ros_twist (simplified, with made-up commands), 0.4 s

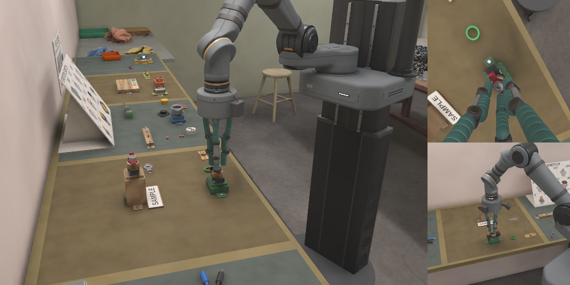R 599 28 83, -1 0 -100, -97 26 0, 22. Base. Camera 1226 772 562, -58 -71 -40, -77 64 0

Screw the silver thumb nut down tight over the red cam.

twist: {linear: {x: 0.000, y: 0.001, z: -0.010}, angular: {x: 0.01, y: 0.01, z: 2.05}}
gripper: {position: 0.022}
cmd_vel: {linear: {x: 0.000, y: 0.000}, angular: {z: 0.000}}
